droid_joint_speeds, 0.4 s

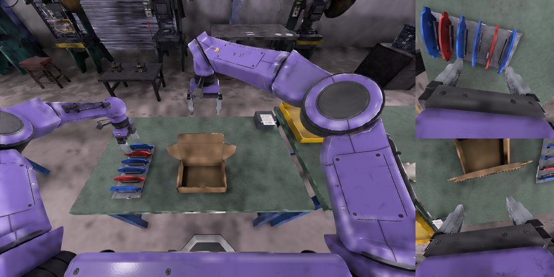R joints 124 -1 59 55 102 105 -167, 568 12 353, 0 0 -100, 0 100 0, 94. L joints 122 35 20 73 -21 -75 -60, 563 390 143, -11 0 -99, 99 4 -11, 94. Torso joints 814. Base. Head 0 50. Camera 127 0 705, 64 0 -77, 0 -100 0

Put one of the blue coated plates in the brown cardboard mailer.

[0.00, 0.00, 0.00, 0.00, 0.00, 0.00, 0.00, 0.00, -0.14, 0.19, 0.31, -0.14, -0.29, -0.03, -0.01, 0.00, -0.001, 0.000, 0.000, 0.000, 0.00, 0.00]
